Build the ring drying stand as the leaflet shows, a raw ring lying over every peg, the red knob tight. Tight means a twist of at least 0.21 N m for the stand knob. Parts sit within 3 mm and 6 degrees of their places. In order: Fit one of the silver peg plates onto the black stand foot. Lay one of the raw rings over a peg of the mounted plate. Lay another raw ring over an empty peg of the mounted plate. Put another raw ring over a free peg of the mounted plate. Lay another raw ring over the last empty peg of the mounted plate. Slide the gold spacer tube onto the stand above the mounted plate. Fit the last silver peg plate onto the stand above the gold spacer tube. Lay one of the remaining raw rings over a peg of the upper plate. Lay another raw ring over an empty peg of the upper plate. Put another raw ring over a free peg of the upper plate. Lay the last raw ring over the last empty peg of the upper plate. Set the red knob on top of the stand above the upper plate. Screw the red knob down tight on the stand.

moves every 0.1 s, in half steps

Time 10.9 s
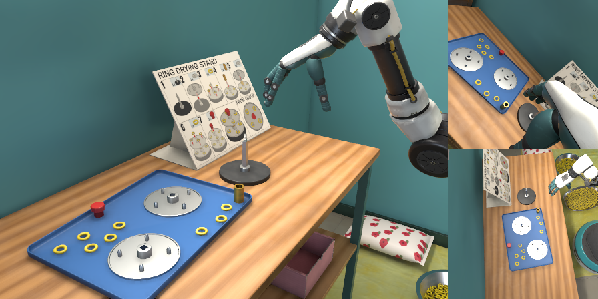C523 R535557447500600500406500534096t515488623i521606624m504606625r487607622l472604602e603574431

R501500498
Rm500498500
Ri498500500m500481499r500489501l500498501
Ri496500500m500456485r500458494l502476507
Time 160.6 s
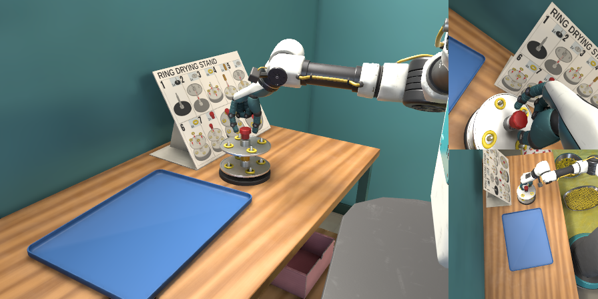C523 R513590502499600500424500565014t500527625i532567626m506545569r490541562l478541555e601547444

Rt503511499i498490498
Rt508511499i493489498
Rt509507500
Rt509505500i495494498
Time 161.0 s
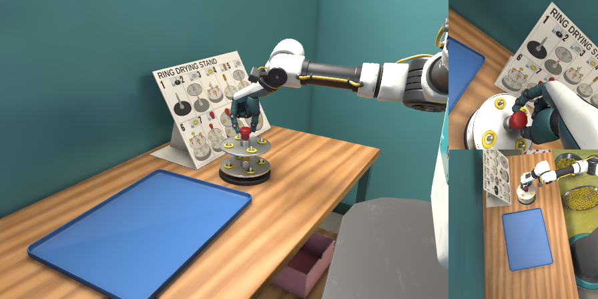C523 R513590502499600500424499565004t500534624i531561625m506545569r490541562l478541555e601547444

Rt510505500i495494498
Rt511505499i494495498
Rt512505498i492495497
Rt513506497i492494497
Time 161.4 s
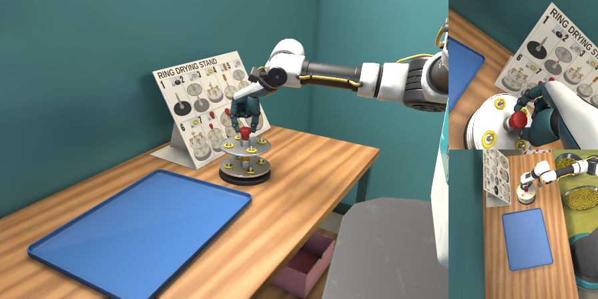C523 R513590502499600500424499565009t504531624i527564626m506545569r490541562l478541555e601547444

Rt513507497i492493497
Rt512509497i493492497
Rt510510498i494491498
Rt506500500i496500500
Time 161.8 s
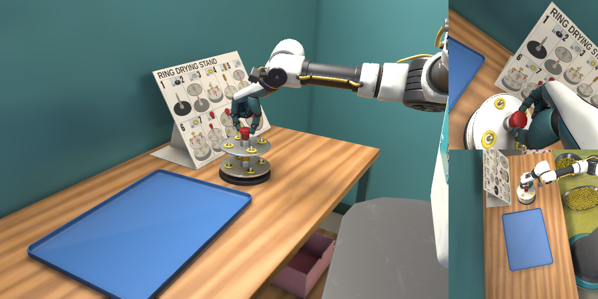C523 R513590502499600500424499565014t514527624i516568625m506545569r490541562l478541555e601547444

R504502499t504497500i498503500
Rt502496500i499504500
Rt497497500i502503500
Rt489499500i509500500
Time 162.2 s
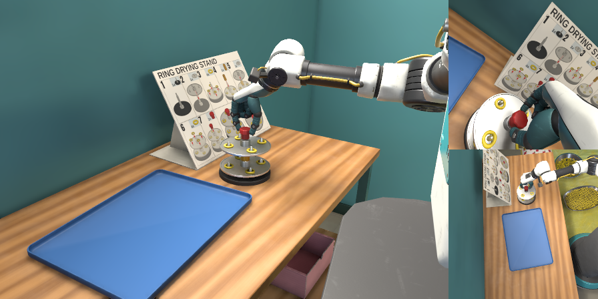C523 R513590502499600500424499565019t517524624i515572625m507545569r490541562l478541555e601547444

Rt483504500i516496500
Rt483508500i517492500
Rt490509500i510492500
Rt499510499i501491499
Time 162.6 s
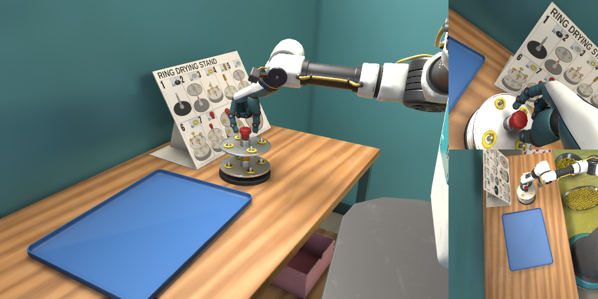C523 R513590502499600500424500565011t498529625i533565626m506545569r490541562l478541555e601547444

Rt507511499i495489498
Rt508510499i493489498
Rt509506500i495493498
Ri494494498
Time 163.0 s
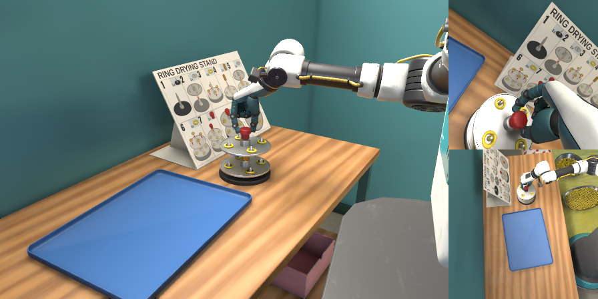C523 R513590502499600500424499565004t500534624i530561626m506545569r490541562l478541555e601547444

Rt511505499i494494497
Rt512505498i493495497
Rt513505498i492494497
Rt513507497i491493497
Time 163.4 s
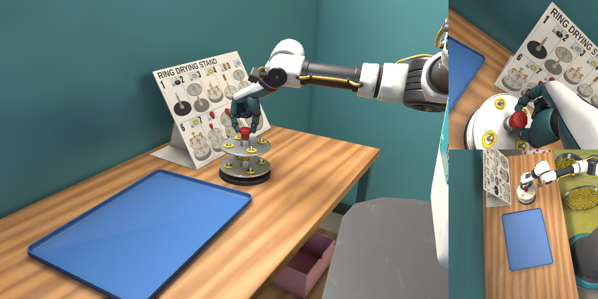C523 R513590502499600500424499565010t506530624i525565626m506545569r490541562l478541555e601547444

Rt512508497i492492497
Rt511510497i494491497
hold
R504502499t504499500i498502500
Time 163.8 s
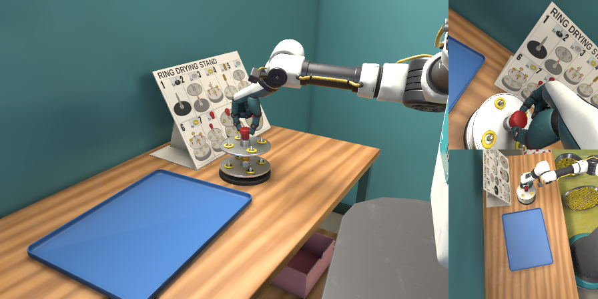C523 R513590502499600500424499565014t516527624i515568625m507545569r490541562l478541555e601547444

Rt502496500i499504500
Rt500496500i500504500
Rt493497500i506502500
Rt486502500i514498500
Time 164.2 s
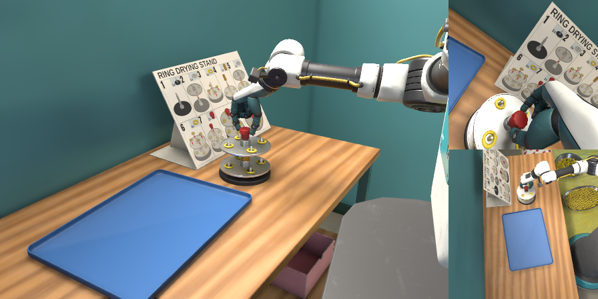C523 R512590502499600500424499565020t516524624i516572625m507545569r490541562l478541555e601548444

Rt482507500i517493500
Rt486509500i513491500
Rt495510499i504491499
Rt504510499i497490498
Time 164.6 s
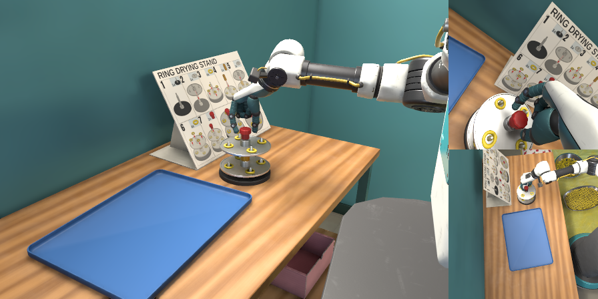C523 R513590502499600500424500565008t498531624i533563625m506545569r490541562l478541555e601548444

Rt509511499i494490498
Rt509506500
Rt509505500i495494499
Rt510505499i494494498
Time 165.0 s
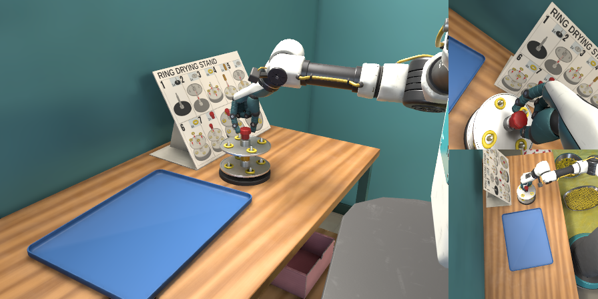C523 R513590502499600500424499565004t501534624i531561625m506545569r490541562l478541555e601548444

Rt511505499i493495498
Rt512505498i492495497
Rt513506498i492494497
Rt513508497i492493497
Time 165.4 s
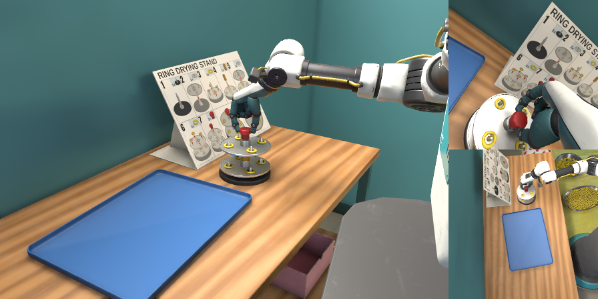C523 R512590502499600500424499565011t507529624i524566626m506545569r490541562l478541555e601548444

Rt512509497i493492497
Rt510510497
Rt505500500i496501500
Rt503497500i498503500
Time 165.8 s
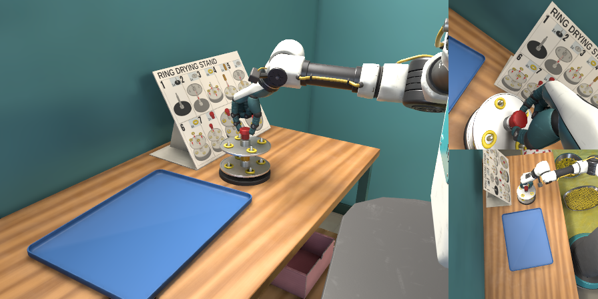C523 R513590502499600500424499565015t516527624i515568625m507545569r490541562l478541555e601548444

Rt502496500i499504500
Rt497497500i504503500
Rt488500500i511500500
Rt482505500i516495500
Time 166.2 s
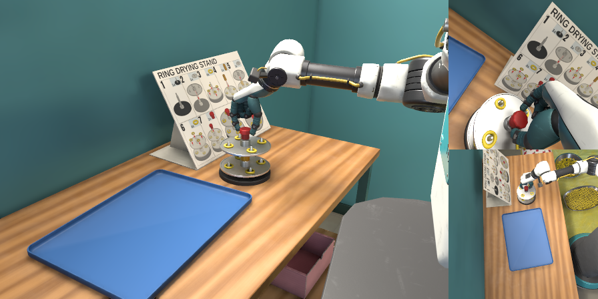C523 R512590502499600500424499565020t513523624i519572625m506545569r490541562l478541555e601548444

Rt483508500i516492500
Rt491509500i508491500
Rt501510499i500490499
Rt508511499i494489498
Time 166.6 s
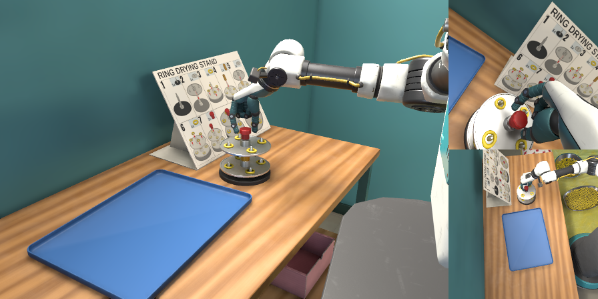C523 R513590502499600500424500565006t498533624i533562625m506545569r490541562l478541555e601548444

Rt510507500i494492498
Rt509506500
Rt509505500i494494498
Rt510505499i493495498
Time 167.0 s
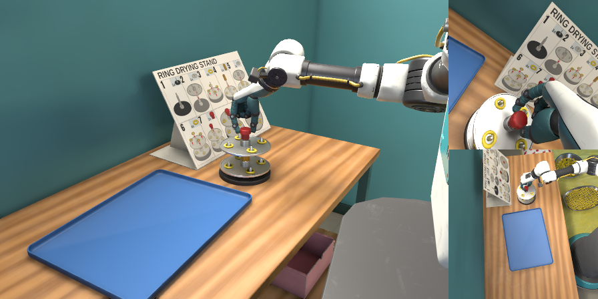C523 R513590502499600500424499565005t501533624i530561626m506545569r490541562l478541555e601548444

Rt512505498i492495497
Rt513506498i492494497
Rt513507497i492493497
Rt512509497i493492497
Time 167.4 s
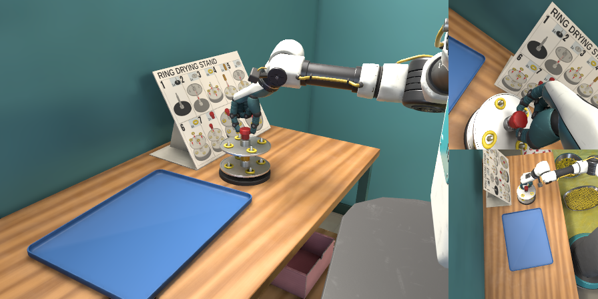C523 R512590502499600500424499564013t509528625i521567626m506545569r490541562l478541555e601548444

Rt511510497i495491497
Rt506500500i496500500
Rt503498500i498502500
Rt502496500i499504500
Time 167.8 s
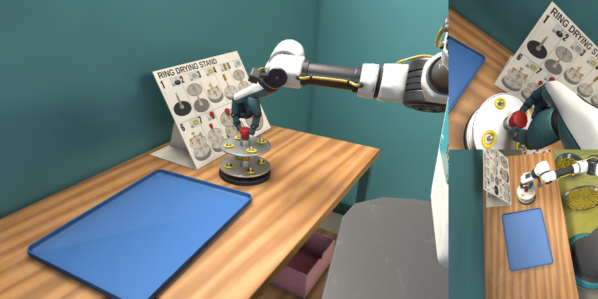C523 R513590502499600500424499565016t516526625i515569626m507545569r490541562l478541555e601548444

Rt499497500i501503500
Rt492498500i508501500
Rt484503500i514497500
Rt482507500i517493500
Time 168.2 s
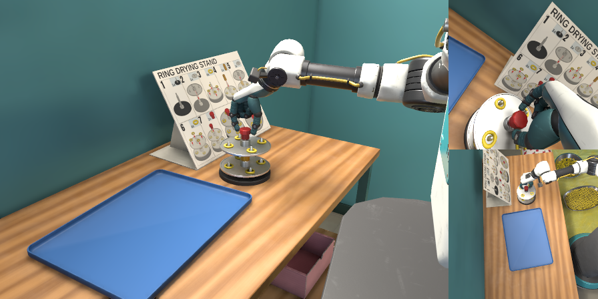C523 R513590502499600500424499565019t510524625i522571626m506545569r490541562l478541555e601548444

Rt488509499i512492499
Rt497510499i503491499
Rt505511499i496489498
Rt508511499i493489498
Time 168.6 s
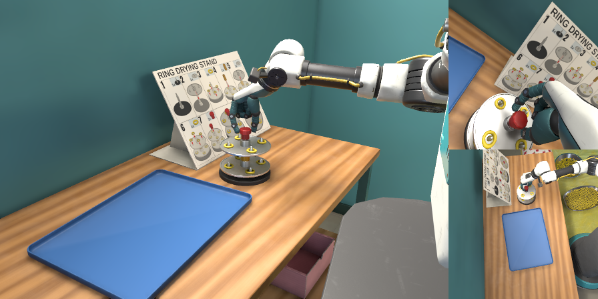C523 R513590502499600500424500565004t499534624i532561625m506545569r490541562l478541555e601548444

Rt509506500i495493499
Ri495494498
Rt510505499i494495498
Rt511505498i493495497
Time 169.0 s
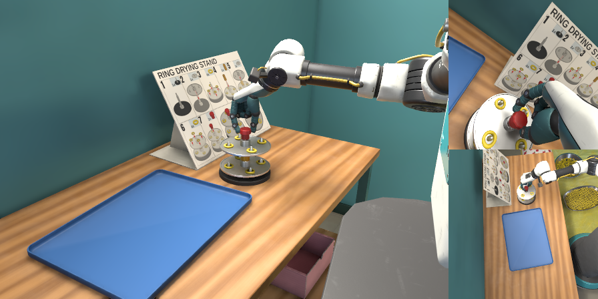C523 R513590502499600500424499565006t501533624i529562625m506545569r490541562l478541555e601548444

Rt513506498i492495497
Rt513507498i492494497
Rt512508498i492492498
Rt511509497i493491498
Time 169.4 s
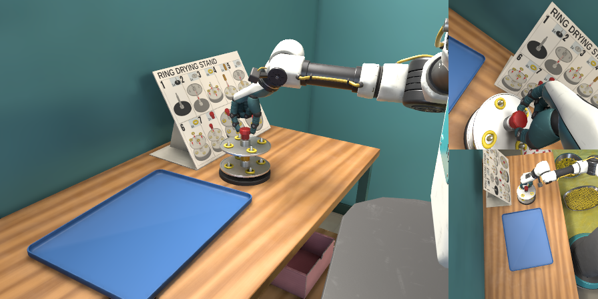C523 R513590502499600500424499565013t510528624i520567625m506545569r490541562l478541555e601548444

Rt509510497
Rt504499500i497501500
Rt503496500i499504500
R504504499t501496500i500504500
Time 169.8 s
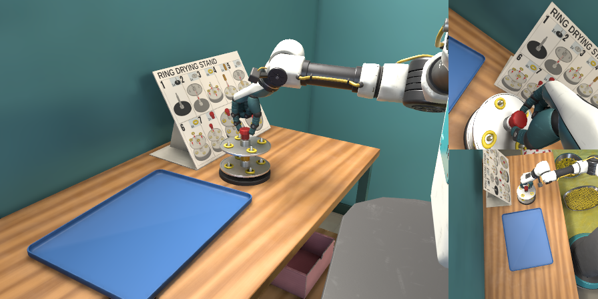C523 R513590502499600500424499565016t517526625i514569626m507545569r490541562l478541555e601548444

Rt495497499i505503499
Rt487501500i513499500
Rt482506500i517494500
Rt484508500i515492500
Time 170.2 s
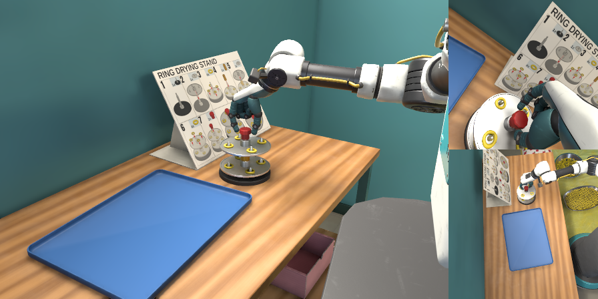C523 R513590502499600500424500565018t506525624i526570626m506545569r490541562l478541555e601548444

Rt493510499i506491499
Rt503511499i498490498
Rt508511499i493489498
Rt509507500
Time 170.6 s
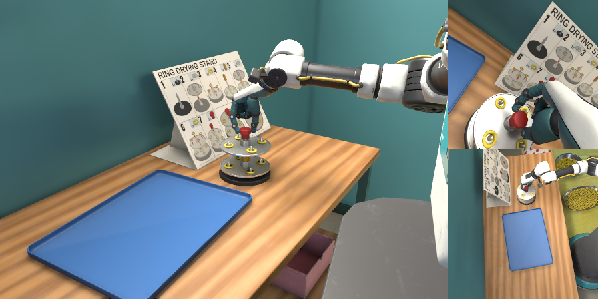C523 R513590502499600500424500565004t500534624i531560625m506545569r490541562l478541555e601548444

Rt509505500i495494499
Rt510505500i495494498
Rt511505499i494495498
Rt512505498i492495497
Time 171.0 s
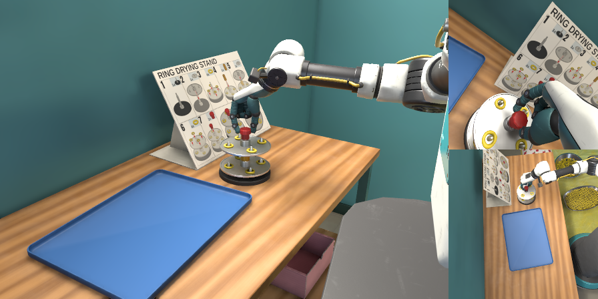C523 R513590502499600500424499564007t502532624i529562626m506545569r490541562l478541555e601548444

Rt513506498i491494497
Rt513507497i492493497
Rt512509497i493492497
Rt510510497
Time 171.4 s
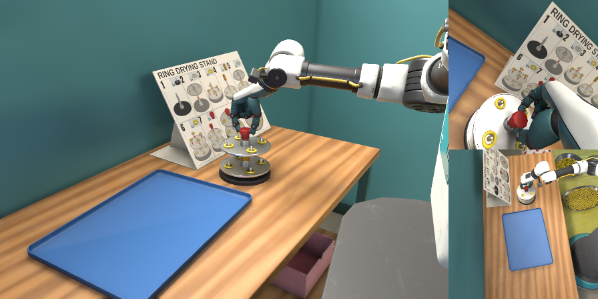C523 R513590502499600500424499565014t512527624i519567625m506545569r490541562l478541555e601548444

Rt506500500i496500500
Rt504497500i498503500
Rt502496500i498504500
Rt498497500i502503500
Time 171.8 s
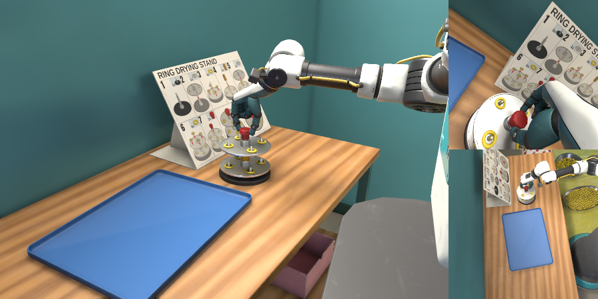C523 R513590502499600500424499565018t518525624i515570625m507545569r490541562l478541555e601548444

Rt489499500i509500500
Rt483504500i516496500
Rt483508500i517492500
Rt490509500i510492500
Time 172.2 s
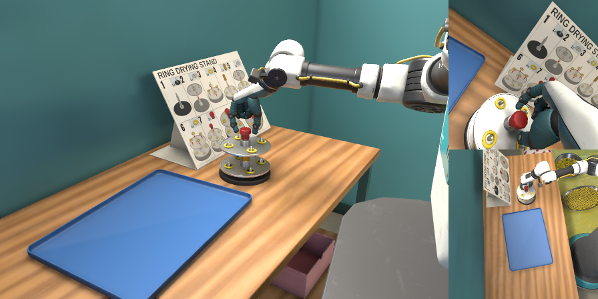C523 R513590502499600500424500565015t502526625i530568626m506545569r490541562l478541555e601548444

Rt499510499i501491499
Rt506511499i494489498
Rt508511499i493489498
Rt509506500i495493498
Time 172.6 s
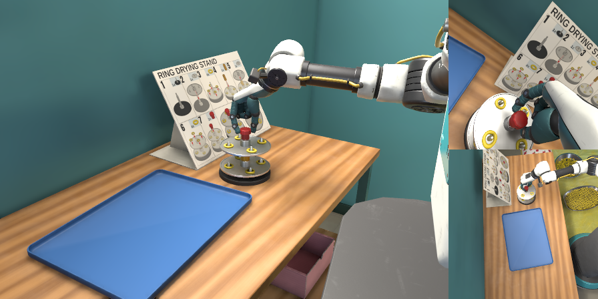C523 R513590502499600500424499565004t500534624i531561625m506545569r490541562l478541555e601548444

Ri495494498
Rt510505499i494494497
Rt512505498i493495497
Rt513506498i492494497
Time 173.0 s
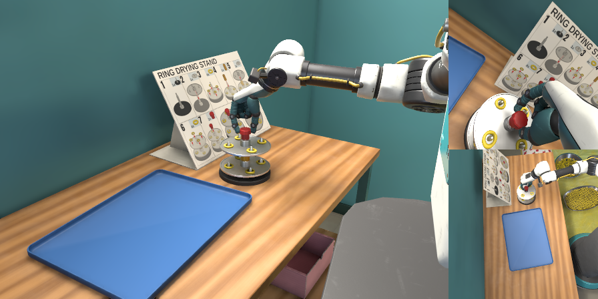C523 R512590502499600500424499564008t503531624i527564626m506545569r490541562l478541555e601548444

Rt514507497i492493497
Rt512508497i492492497
Rt511510497i494491497
hold
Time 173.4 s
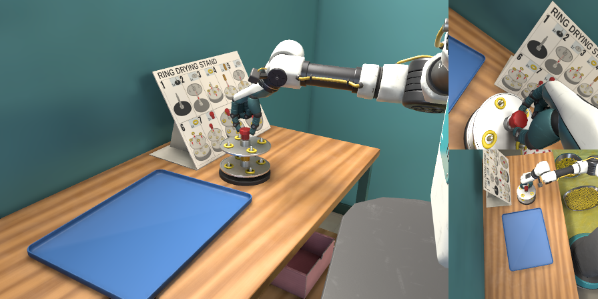C523 R513591502499600500424499565014t514527624i517568625m506545569r490541562l478541555e601548444

Rt504499500i498502500
Rt502496500i498504500
Rt500496500i500504500
Rt493497500i506502500
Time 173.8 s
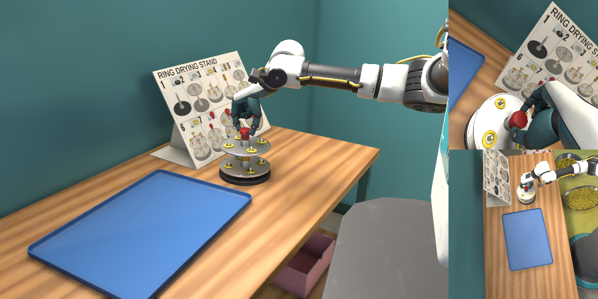C523 R513590502499600500424499565019t517524624i514571625m507545569r490541562l478541555e601548444

Rt486502500i514498500
Rt482507500i517493500
Rt486509500i513491500
Rt495510499i504491499
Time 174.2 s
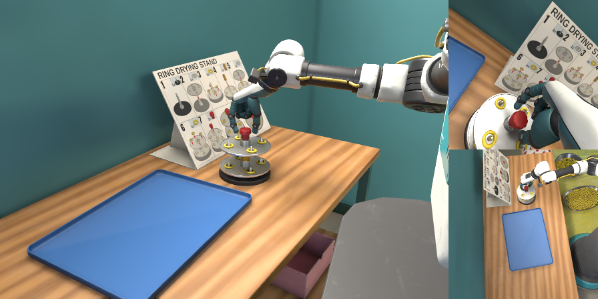C523 R513590502499600500424499565012t499528625i532566625m506545569r490541562l478541555e601548444

Rt504511499i497490498
Rt509511499i494490498
Rt509506500i495493499
Rt509505500
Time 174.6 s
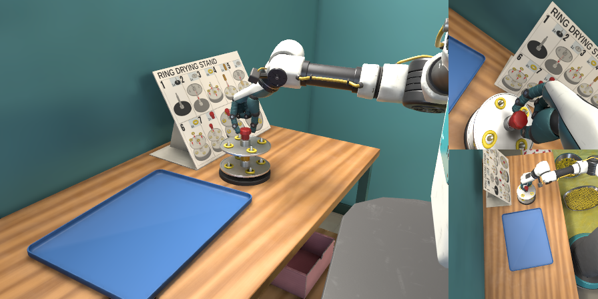C523 R513590502499600500424499565003t500535624i531561625m506545569r490541562l478541555e601548444

Rt510505499i494494498
Rt511505498i493495497
Rt512505498i492495497
Rt513506498i492494497
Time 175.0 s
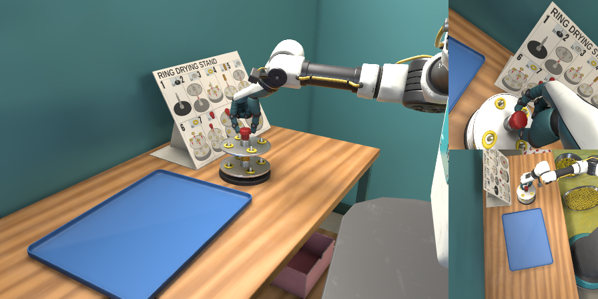C523 R512590502499600500424499565009t504530624i526564625m506545569r490541562l478541555e601548444

Rt513508498i492493498
Rt512509498i493492498
Rt510510497
Rt505500500i496500500
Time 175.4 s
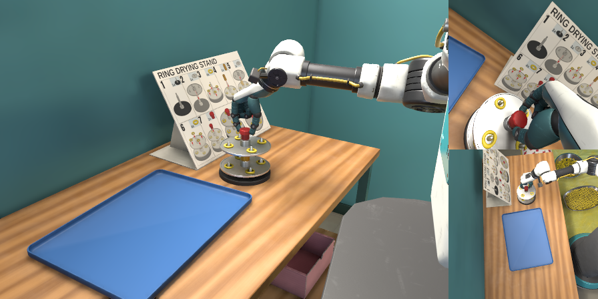C523 R513590502499600500424499565014t514527625i516568626m506545569r490541562l478541555e601548444

Rt503496500i498503500
Rt502496500i499504500
Rt497497499i504503499
Rt488500499i511500499
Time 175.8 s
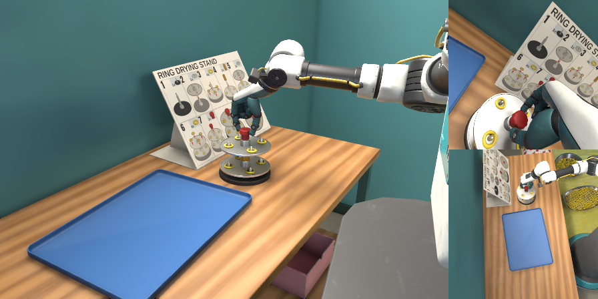C523 R512590502499600500424499565020t517524624i515571626m507545569r490541562l478541555e601548443

Rt482505500i516495500
Rt483508500i515492500
Rt492509500i508491500
Rt501511500i500490499
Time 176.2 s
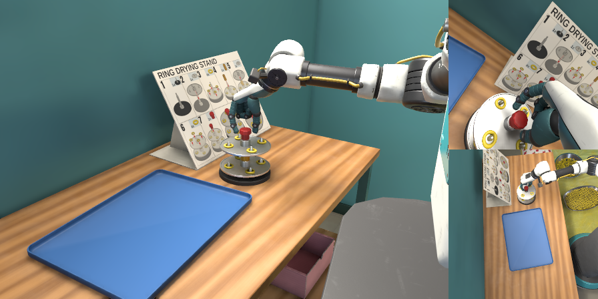C523 R513590502499600500424500565010t498530624i533564625m506545569r490541562l478541555e601548444

Rt508511499i495490498
Rt509507500i494492498
Rt509506499
Rt509505499i494494498
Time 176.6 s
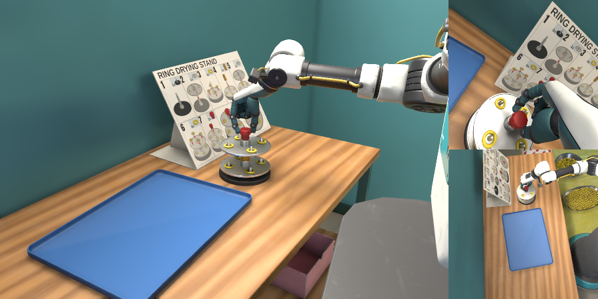C523 R513590502499600500424499565004t501534624i530561625m506545569r490541562l478541555e601548444

Rt511505499i494494498
Rt512505498i493495497
Rt512506498i492494497
Rt513507497i492493497
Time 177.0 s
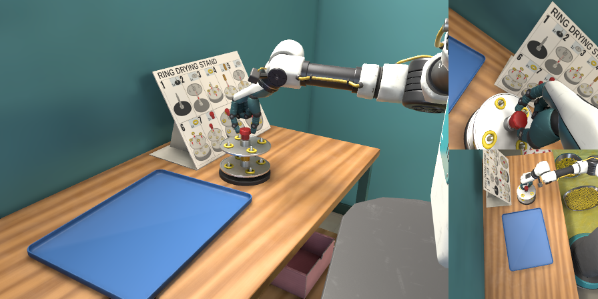C523 R513590502499600500424499565011t506529624i525565625m506545569r490541562l478541555e601548444

Rt512509498i492492498
Rt510510498
Rt506500500i496500500
Rt504498500i498502500
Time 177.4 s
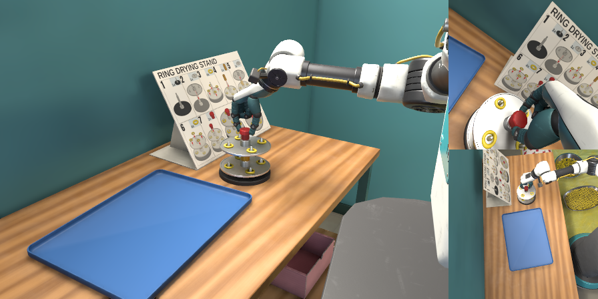C523 R513590502499600500424499565015t515527625i516568626m506545569r490541562l478541555e601548444

Rt502496499i498504499
Rt499497499i501503499
Rt491499500i508501500
Rt484503500i515497500
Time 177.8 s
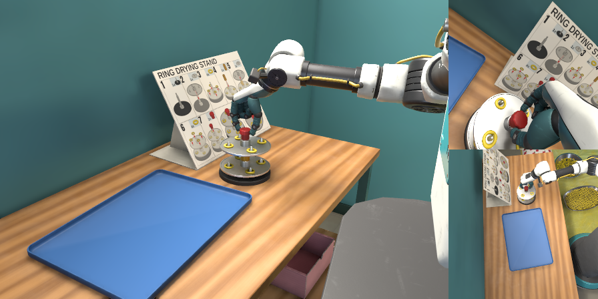C523 R513590502499600500424499565020t515523624i517572625m507545569r490541562l478541555e601548444

Rt482507500i517493500
Rt488509500i511492500
Rt498510500i503491500
Rt506511499i496490498
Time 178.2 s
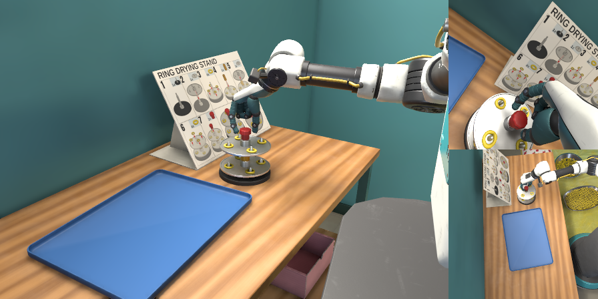C523 R513590502499600500424500565008t498532624i533564625m506545569r490541562l478541555e601548444

Rt509511499i494489498
Rt509506500i495493498
Rt509505500i495494498
Rt510505499i494494498
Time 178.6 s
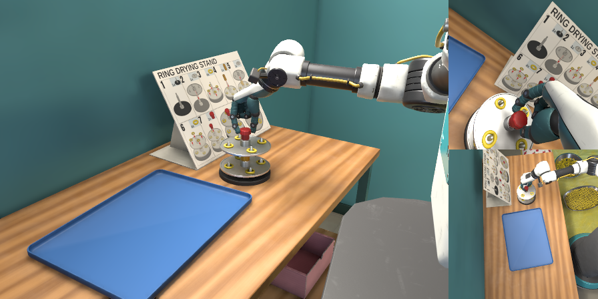C523 R513590502499600500424499565005t501533624i530561625m506545569r490541562l478541555e601548444

Rt511505498i492495497
Rt512505498i491495497
Rt513507498i491494497
Rt512508497i492492497
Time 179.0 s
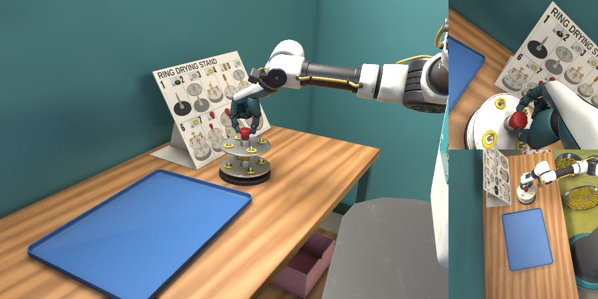C523 R512591502499600500424499564012t508529624i522566625m506545569r490541562l478541555e601548443

Rt511510497i494491498
Rt509510497
Rt505499500i498501500
R504502499t503496500i499504500
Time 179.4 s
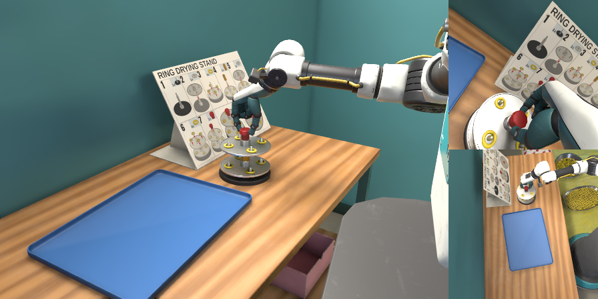C523 R513591502499600500424499565014t516527624i515568626m507545569r490541562l478541555e601548444

Rt501496500
Rt494497500i505503500
Rt486501500i512499500
Rt482506500i517494500
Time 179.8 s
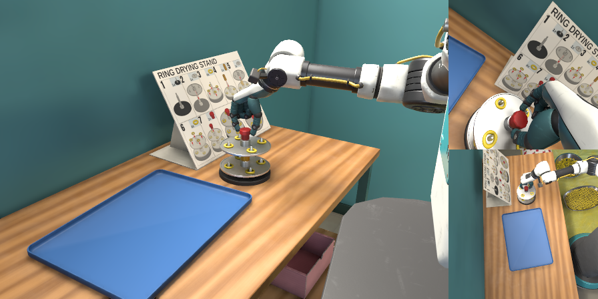C523 R513591502499600500424499565020t512523624i520572626m506545569r490541562l478541555e601548443

Rt485508500i515492500
Rt493509499i506491499
Rt502511499i498490498
Rt508511499i494489498
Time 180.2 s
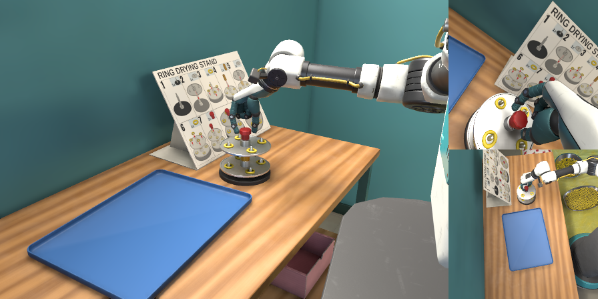C523 R513591502499600500424500565005t499533624i532562625m506545569r490541562l478541555e601548443

Rt509507500i494492498
Rt509506500
Rt509505500i494494498
Rt511505499i494495498
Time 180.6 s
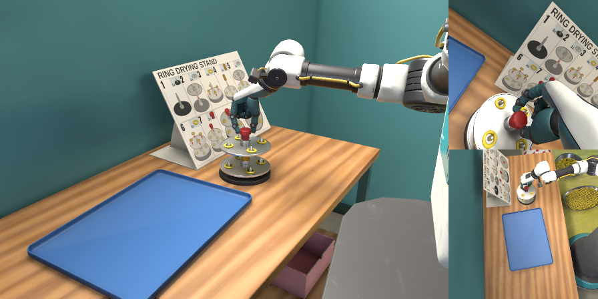C523 R513590502499600500424499565005t501533624i529561625m506545569r490541562l478541555e601548443

Rt512505498i492495497
Rt513506497i492494497
Rt513507497i492493497
Rt512509497i493492497
